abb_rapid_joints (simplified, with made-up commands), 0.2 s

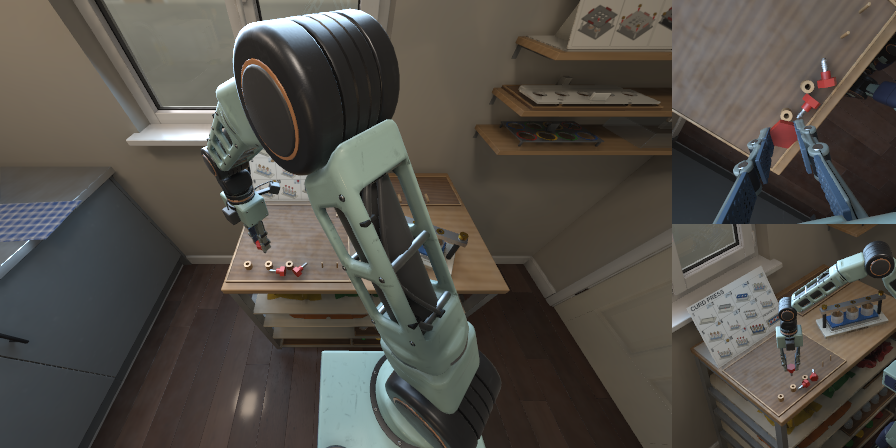R joints -45 30 0 98 0 51 84, 391 361 1028, 1 1 -100, -64 -77 -1, 30. Torso joints 429. Base. Camera -2 135 1562, 65 0 -76, 1 -100 0
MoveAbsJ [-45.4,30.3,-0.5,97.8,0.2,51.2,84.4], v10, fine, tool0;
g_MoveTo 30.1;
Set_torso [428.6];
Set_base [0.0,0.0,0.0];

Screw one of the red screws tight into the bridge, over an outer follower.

MoveAbsJ [-39.1,24.9,1.7,103.0,-1.2,51.9,68.7], v300, fine, tool0;
g_MoveTo 22.0;
Set_base [-0.1,0.1,0.0];
